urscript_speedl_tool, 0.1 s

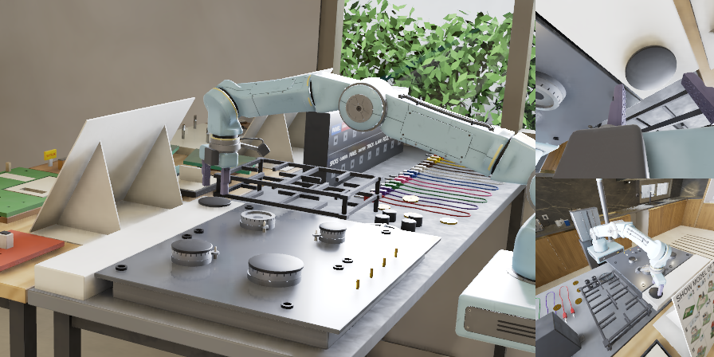R -75 491 1934, 1 100 1, -56 -1 83, 71. Base. Camera 585, 1 23 97, 100 -5 0

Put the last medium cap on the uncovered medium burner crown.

speedl(in_tool([-0.004, -0.009, 0.100, 0.00, 0.00, 0.00]), a=5)
rq_move(7)
set_base([0.000, -0.003, 0.00])
